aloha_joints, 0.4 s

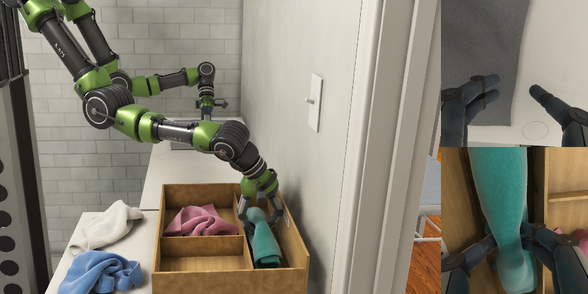R joints 29 33 57 23 -55 144, 659 -503 57, 0 0 -100, -100 0 0, 19, tips 0 -24 145, 12 11 145, -12 11 145. L joints 10 16 85 41 -105 89, 561 237 72, 0 0 -100, 0 -100 0, 38, tips 0 29 145, 12 -27 146, -12 -27 146. Torso joints 695. Base. Camera 494 -1484 602, 7 94 -32, 100 -7 1
[0.181, 0.287, 1.478, 0.716, -1.831, 1.562, 0.30, 0.000, 0.029, 0.145, 0.012, -0.027, 0.146, -0.012, -0.027, 0.146, 0.510, 0.573, 0.993, 0.397, -0.965, 2.505, 0.15, 0.000, -0.024, 0.145, 0.012, 0.011, 0.145, -0.012, 0.011, 0.145, 0.695, 0.000, 0.000, 0.000]

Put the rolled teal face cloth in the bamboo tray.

[0.180, 0.286, 1.479, 0.716, -1.831, 1.562, 0.30, 0.000, 0.029, 0.145, 0.012, -0.027, 0.146, -0.012, -0.027, 0.147, 0.511, 0.573, 1.009, 0.392, -0.982, 2.513, 0.30, 0.000, -0.023, 0.145, 0.012, 0.032, 0.146, -0.012, 0.031, 0.146, 0.694, 0.000, 0.000, 0.000]
